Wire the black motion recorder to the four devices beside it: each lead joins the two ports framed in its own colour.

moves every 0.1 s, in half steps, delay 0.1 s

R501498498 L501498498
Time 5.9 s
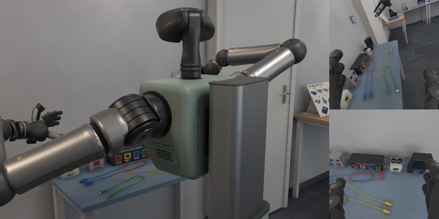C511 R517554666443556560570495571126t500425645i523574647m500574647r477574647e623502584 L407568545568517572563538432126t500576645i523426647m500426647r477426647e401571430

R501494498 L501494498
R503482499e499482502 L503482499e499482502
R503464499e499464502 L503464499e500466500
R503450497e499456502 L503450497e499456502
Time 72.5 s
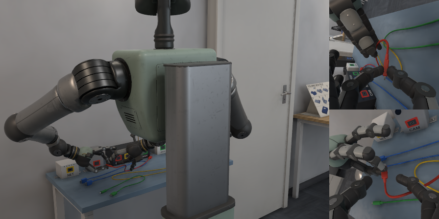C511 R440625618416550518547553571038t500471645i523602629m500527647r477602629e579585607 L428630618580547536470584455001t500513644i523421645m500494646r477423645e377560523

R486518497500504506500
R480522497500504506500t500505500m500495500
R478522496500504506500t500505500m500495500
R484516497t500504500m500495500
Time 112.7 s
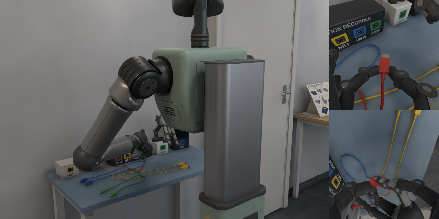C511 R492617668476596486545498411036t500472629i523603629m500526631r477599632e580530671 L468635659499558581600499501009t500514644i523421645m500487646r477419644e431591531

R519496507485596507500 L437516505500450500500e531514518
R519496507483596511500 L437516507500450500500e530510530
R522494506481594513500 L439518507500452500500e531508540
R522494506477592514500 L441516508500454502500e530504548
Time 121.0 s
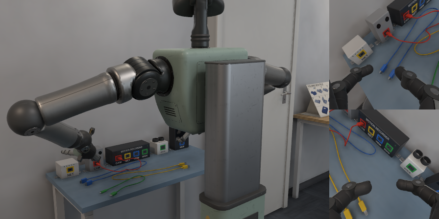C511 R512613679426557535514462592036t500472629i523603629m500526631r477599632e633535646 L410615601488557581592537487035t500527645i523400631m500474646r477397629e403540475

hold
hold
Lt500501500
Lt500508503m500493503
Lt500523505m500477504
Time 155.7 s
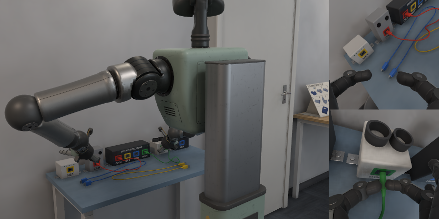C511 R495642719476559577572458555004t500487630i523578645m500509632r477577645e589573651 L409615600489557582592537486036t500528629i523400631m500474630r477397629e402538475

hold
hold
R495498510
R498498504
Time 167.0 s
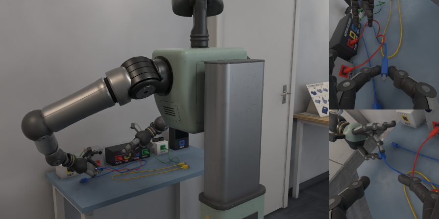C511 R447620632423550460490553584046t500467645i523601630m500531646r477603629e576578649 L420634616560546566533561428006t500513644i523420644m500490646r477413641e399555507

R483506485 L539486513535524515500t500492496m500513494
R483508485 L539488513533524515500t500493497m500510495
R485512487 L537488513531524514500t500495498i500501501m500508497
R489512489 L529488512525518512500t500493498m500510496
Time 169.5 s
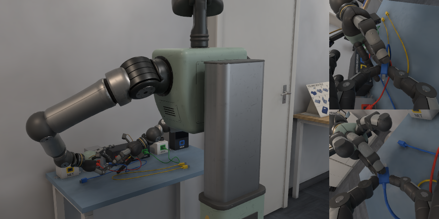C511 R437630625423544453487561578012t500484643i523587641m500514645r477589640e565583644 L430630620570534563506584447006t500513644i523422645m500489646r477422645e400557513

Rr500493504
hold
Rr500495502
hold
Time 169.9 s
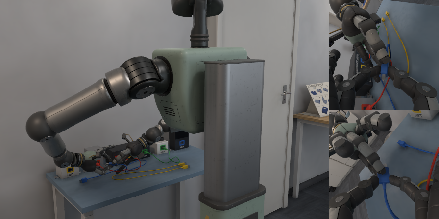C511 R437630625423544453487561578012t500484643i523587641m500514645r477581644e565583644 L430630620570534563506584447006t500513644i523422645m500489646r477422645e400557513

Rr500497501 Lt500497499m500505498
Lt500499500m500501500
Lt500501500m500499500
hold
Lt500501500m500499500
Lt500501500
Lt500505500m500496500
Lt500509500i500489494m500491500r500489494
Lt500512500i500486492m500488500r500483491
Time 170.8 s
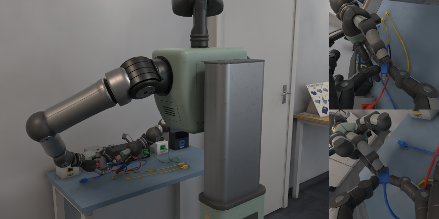C511 R437630625423544453487561578012t500484643i523587641m500514645r477578645e565583644 L430630620570534563506584447017t500519644i523421644m500484646r477421644e400557512

Lt500509500i500486492m500490500
Li500487491r500487491
Li500489492r500491492
Li500491493r500492494
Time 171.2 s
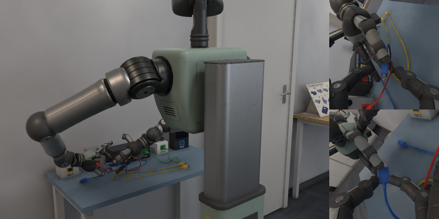C511 R437630625423544453487561578012t500484643i523587641m500514645r477578645e565583644 L430630620570534563506584447034t500527645i523404634m500475646r477403634e400557512

Li500494495
L500496496
L493494491
L481488483
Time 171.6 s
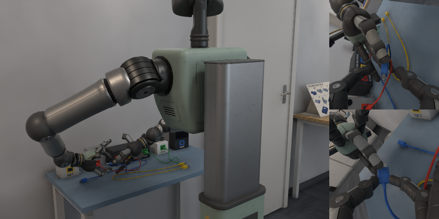C511 R437630625423544453487561578012t500484643i523587641m500514645r477578645e565583644 L430630619570534563506584447035t500527644i523398629m500474646r477398629e399557512

L468482470
R504498502502502500500 L461478461500498500500e490474473
R511500513506508498500 L468478468496490496500e495480465
R520504530510516495500 L480484476493480491500e503492454
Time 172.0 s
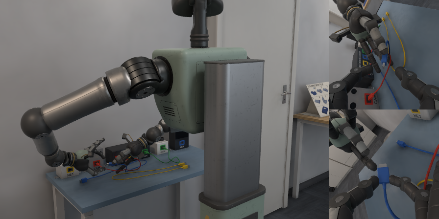C511 R438630626422545456490560579012t500484643i523587641m500514645r477578645e567584644 L422626613568534565509584446035t500527644i523398629m500474646r477398629e398552505

R530504548517528493500e545516485 L487486481489468487500e508496442
R538508559521534492500e555530466 L489484483485460485500
R541510565523538490500e551528462 L489482483485458483500
R539510567523538490500e543526461 L489484483485458483500
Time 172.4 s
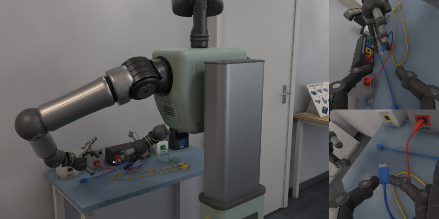C511 R445632639419555482513548587012t500484643i523587641m500514645r477578645e578588638 L419623609552535578533576444035t500527644i523398629m500474646r477398629e400550492

R537510567523538490500e537522465 L489486485485458483500
R537512565523538490500 L489484485485458485500
R539510567523538490500 L489484485485458485500
R539510565523538490500 L491484485485458483500
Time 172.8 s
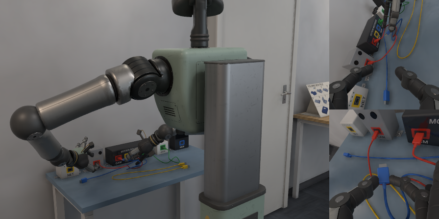C511 R453635654423562514541531586012t500484643i523587641m500514645r477578645e586591632 L415620606531540586558564450035t500527644i523398629m500474646r477398629e402546482

R537510565523538490500 L491484485485458483500
R535512565523538490500e505506490 L489484485485458485500
R537514567525540490500e494502498 L489484485485458485500
R537514567523538490500 L491484487485460485500
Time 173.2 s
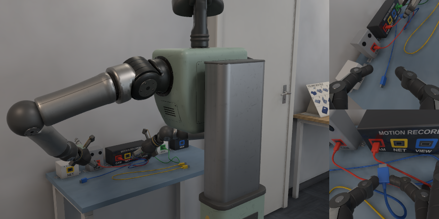C511 R460637669435562544565514575012t500484643i523587641m500514645r477566649e587593630 L412618603508547588579550465035t500527644i523398629m500474646r477398629e403541476

R537514569521536490500 L491484487485458485500
R533514567519532489500 L493486489485462487500
R520514558513522493500 L496488494489474489500
R510512549506512494500 L500490496494484494500
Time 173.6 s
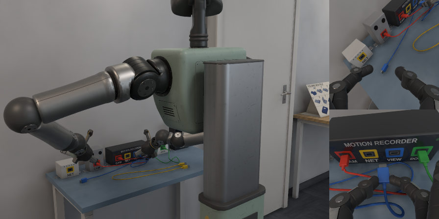C511 R462640680448559562578502562012t500484643i523587641m500514645r477540653e581593630 L409615600491556582591538484035t500527644i523398629m500474646r477398629e403539475

R509508539 L504494498498492498500
R512506529
hold
hold
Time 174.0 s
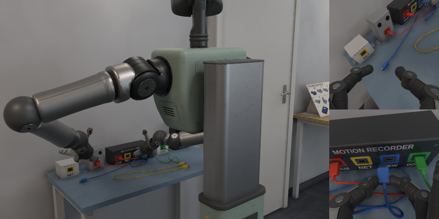C511 R461641683450559563579502561012t500484643i523587641m500514645r477538653e578594630 L409615600489557582592537487035t500527644i523398629m500474646r477398629e403538475

hold
R517504517
hold
hold
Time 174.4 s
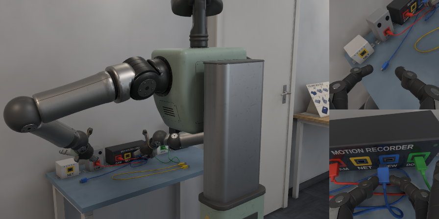C511 R461641683450559564579502561012t500484643i523587641m500514645r477539653e578594630 L409615600489557582592537487035t500527644i523398629m500474646r477398629e403538475

L506496502
hold
L506498502
R515502515502502498500
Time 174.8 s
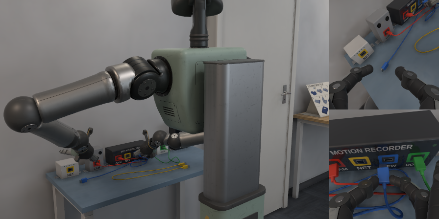C511 R462641684450559564579501561012t500484643i523587641m500514645r477539653e578594630 L409615600489557582592537487035t500527644i523398629m500474646r477398629e403539475

hold
R515500513
Re501494510
hold
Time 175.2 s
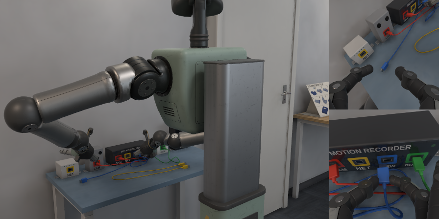C511 R462641684451559564580501560012t500484643i523587641m500514645r477550653e578593631 L409615600489557582592537487035t500527644i523398629m500474646r477398629e403539475

hold
hold
hold
hold
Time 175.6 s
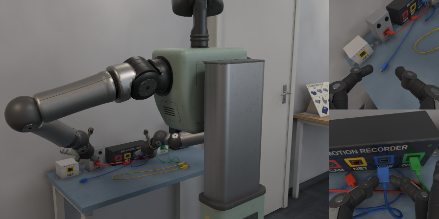C511 R463641685451559564580501560012t500484643i523587641m500514645r477560651e579593631 L409615601489557582592537487035t500527644i523398629m500474646r477398629e403539475

hold
hold
hold
hold
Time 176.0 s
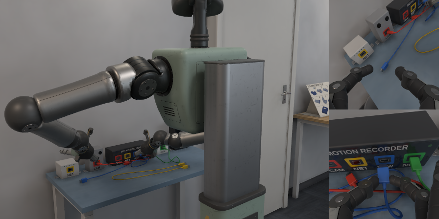C511 R463641685451559564580501560012t500484643i523587641m500514645r477562650e578593631 L409615600489557582592537487035t500527644i523398629m500474646r477398629e403539475

hold
hold
hold
hold
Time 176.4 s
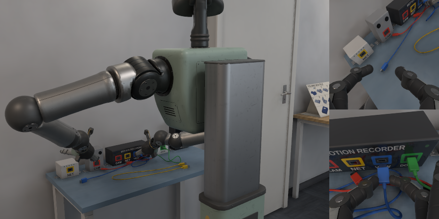C511 R464641686452559565580500560012t500484643i523587641m500514645r477576646e579593631 L409615601489557582592537487035t500527644i523398629m500474646r477398629e403539475

R500498498
hold
hold
hold
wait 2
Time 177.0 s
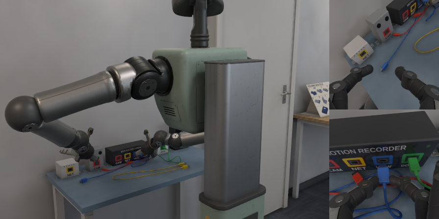C511 R463641686451559565580500560012t500484643i523587641m500514645r477577645e579593631 L409615601489557582592537487035t500527644i523398629m500474646r477398629e403539475

hold
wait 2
R500500502502504500500
R496502506504508500500
R493500508
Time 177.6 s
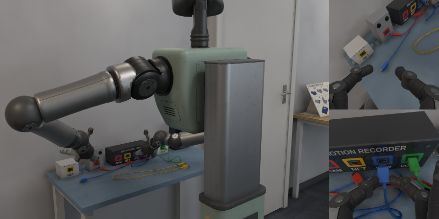C511 R463642686453558566581500558012t500484643i523587641m500514645r477577645e576593631 L409615601489557582592537487035t500527644i523398629m500474646r477398629e403539475

R495498508
R497498508
R497498508
hold
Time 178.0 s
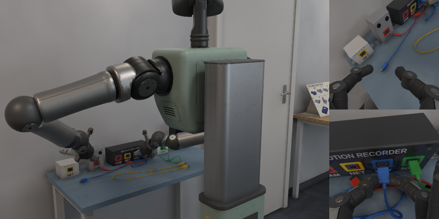C511 R462642687454558567582499557012t500484643i523587641m500514645r477578645e575593631 L409615601489557582592537487035t500527644i523398629m500474646r477398629e403539475

L502498500
hold
hold
R498498506
R497498508
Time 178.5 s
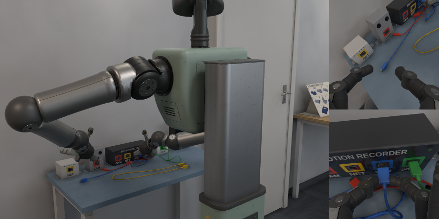C511 R462642688454558567582499557012t500484643i523587641m500514645r477578645e575593631 L409615600489557582592537487035t500527644i523398629m500474646r477398629e403539475

R495498510
R495498512
R493496512
R493496514
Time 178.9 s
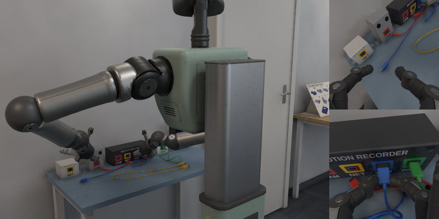C511 R461642688454558567582499557012t500484643i523587641m500514645r477578645e574593631 L409615600489557582592537487035t500527644i523398629m500474646r477398629e403539475

R493496516
R491496517
R491496519
R491496519
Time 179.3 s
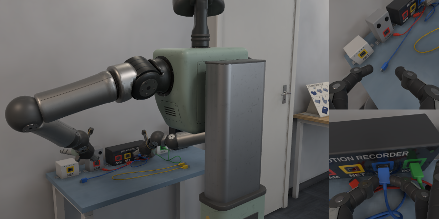C511 R460642689454558567582499557012t500484643i523587641m500514645r477578645e573593631 L410614600489557582592537487035t500527644i523398629m500474646r477398629e403539475

R493498516
hold
hold
R497498510
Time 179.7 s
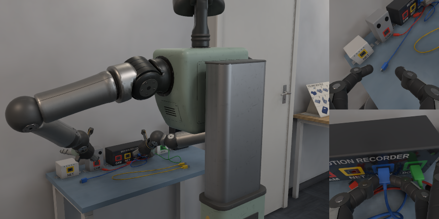C511 R460642689454558567582499557012t500485643i523587641m500515645r477578645e573593631 L410614600489557582592537487035t500527644i523398629m500474646r477398629e403539475

R502498506
R504500502
R504500498e502496506
R504500496
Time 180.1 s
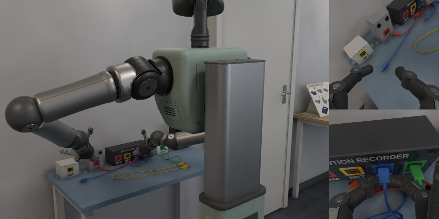C511 R460642689454558567582499557012t500485643i523587641m500514645r477578645e573593632 L409615601489557582592537487035t500527644i523398629m500474646r477398629e403539475

R506498496
hold
hold
Rt500535478m500451460
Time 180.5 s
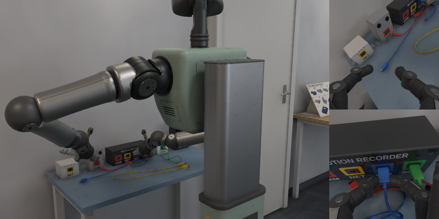C511 R461641689454558567582499557012t500484643i523587641m500514645r477578645e574593632 L409615601489557582592537487035t500527644i523398629m500474646r477398629e403539475

Rt500526486i500504497m500460474r500506497
Rt500507497i500507495m500485493r500514492
Rt500493502i500513490m500506501r500519489
R504500496t500491502i500513490m500509501r500517489
Rt500491502m500510501r500516488
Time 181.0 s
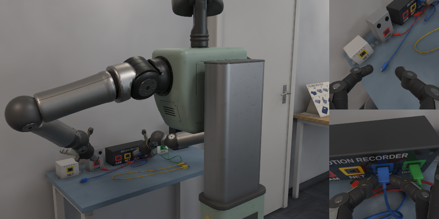C511 R461641689454558567582499557018t500481644i523594636m500517646r477592638e574593632 L409615601489557582592537487035t500527644i523398629m500474646r477398629e403539475

Rt500494501i500507494m500507501r500514487
Rt500498500m500502500r500512489
Ri500502498m500499500
Rr500506493
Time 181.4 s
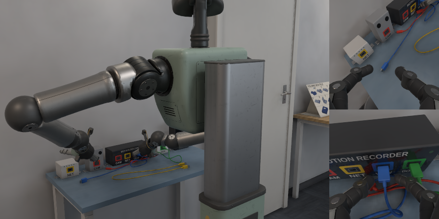C511 R461642688454558567582499557032t500475645i523602629m500524647r477605627e574593632 L409615601489557582592537487035t500527644i523398629m500474646r477398629e403539475

Rr500504496
R506498494r500502497
R513498489r500502498
R522500476r500501499
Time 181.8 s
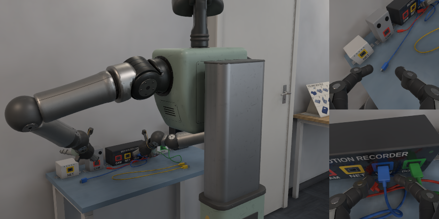C511 R461642688454558567582499557030t500475645i523603629m500523646r477606625e575593631 L409615601489557582592537487035t500527644i523398629m500474646r477398629e403539475

R529498460
R537496437r500499500e529502494
R540496421r500498501e529502494
R534496426r500498502e519504491
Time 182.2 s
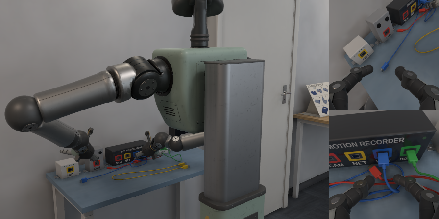C511 R468641677454558567582499557030t500475645i523603629m500523647r477605626e582593630 L409615601489557582592537487035t500527644i523398629m500474646r477398629e403539475

R522496448r500498502e507504490
R512498473
hold
R502498500r500499501
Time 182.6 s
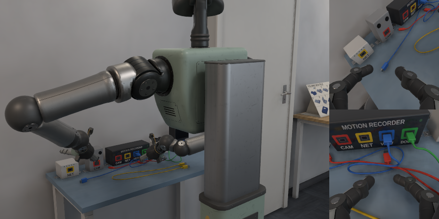C511 R472641668454558567582499557030t500475645i523603629m500523647r477603628e584594629 L409615600489557582592537487035t500527644i523398629m500474646r477398629e403539475

hold
hold
hold
hold
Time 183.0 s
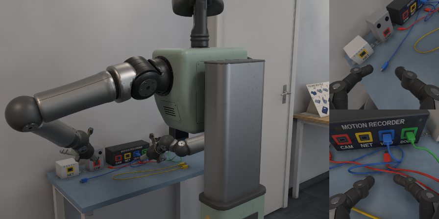C511 R472641668454558567582499557030t500475645i523603629m500523647r477603629e583594629 L409615601489557582592537487035t500527644i523398629m500474646r477398629e403539475

hold
hold
hold
hold
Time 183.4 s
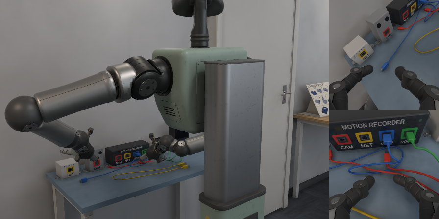C511 R472641668454558567582499557030t500475645i523603629m500523647r477602629e583594629 L409615601489557582592537487035t500527644i523398629m500474646r477398629e403539475

hold
R505494492502500498500
R507490484506498496500
R510482473510492495500
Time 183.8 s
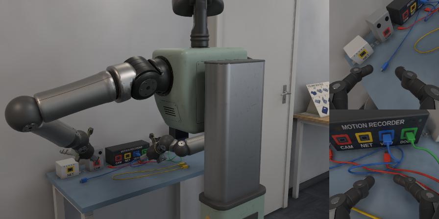C511 R472640667454557568582498557030t500475645i523603629m500523647r477602629e583594629 L409615601489557582592537487035t500527644i523398629m500474646r477398629e403539475

R513476461517490493500
R518468449523488490500
R518464441527486488500
R518462441527484488500e499524458
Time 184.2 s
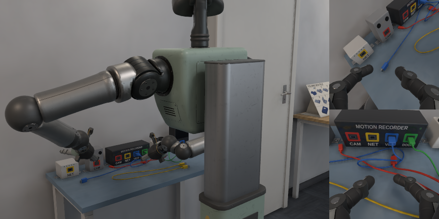C511 R474634658452551571576484563030t500475645i523603629m500523647r477602629e581595628 L409615601489557582592537487035t500527644i523398629m500474646r477398629e403539475

R516460447527484488500e513530439
R514458451529484488500e519528435
R509456457529482490500e522520444
R503456460527480492500e530514452
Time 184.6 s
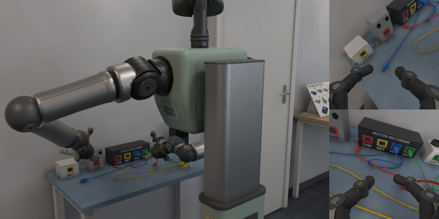C511 R477626646447541574566465567030t500475645i523603629m500523647r477602629e586600615 L409615600489557582592537487035t500527644i523398629m500474646r477398629e403539475

R497454466527478494500e535506461
R490452469526474496500e536502469
R488452473526472498500e535494493
R486452479524472498500
